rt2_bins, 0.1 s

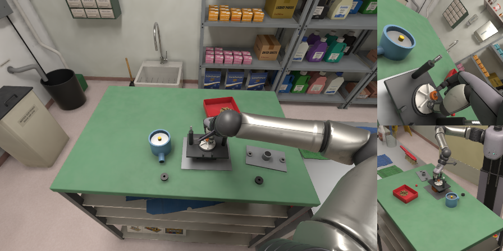R 479 -252 97, 0 0 -100, 99 -16 0, 15, tips 13 20 105, 12 59 106, 5 36 61, -8 34 54. Base. Head -22 48. Camera 123 -32 619, 62 -25 -74, -38 -93 0

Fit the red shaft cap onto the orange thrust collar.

0 128 128 133 128 128 128 208 128 128 128 128 128 128 128 128 129 128 128 128 128 128 128 128 128
